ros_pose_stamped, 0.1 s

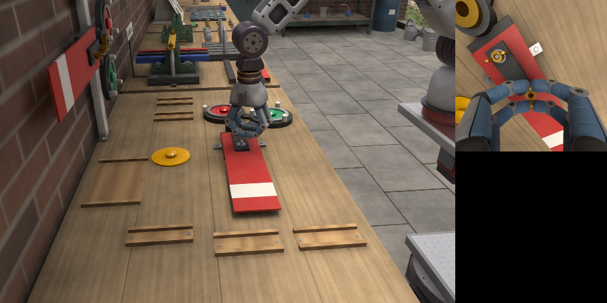R 883 60 62, -1 0 -100, -87 49 1, 0, tips 18 -8 130, 18 7 130, -18 7 130, -18 -8 130. Base. Camera 1018 1017 522, -7 -88 -47, -100 9 -1
pose: {position: {x: 0.8831, y: 0.0601, z: 0.0623}, orientation: {x: 0.503, y: -0.864, z: -0.004, w: 0.003}}
gripper: {position: 0.0000}
thumb: {thumb_x: 0.0184, thumb_y: -0.0084, thumb_z: 0.1297}
index: {index_x: 0.0184, index_y: 0.0069, index_z: 0.1297}
middle: {middle_x: -0.0184, middle_y: 0.0075, middle_z: 0.1301}
ring: {ring_x: -0.0184, ring_y: -0.0078, ring_z: 0.1302}
base: {forward: 0.0000, left: 0.0000, turn_left: 0.000}

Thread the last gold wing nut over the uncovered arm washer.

pose: {position: {x: 0.8969, y: 0.0699, z: 0.0603}, orientation: {x: 0.622, y: -0.783, z: -0.004, w: 0.003}}
thumb: {thumb_x: 0.0184, thumb_y: -0.0034, thumb_z: 0.1275}
index: {index_x: 0.0184, index_y: -0.0018, index_z: 0.1245}
middle: {middle_x: -0.0184, middle_y: -0.0030, middle_z: 0.1232}
ring: {ring_x: -0.0184, ring_y: 0.0027, ring_z: 0.1231}
base: {forward: 0.0002, left: 0.0000, turn_left: 0.000}
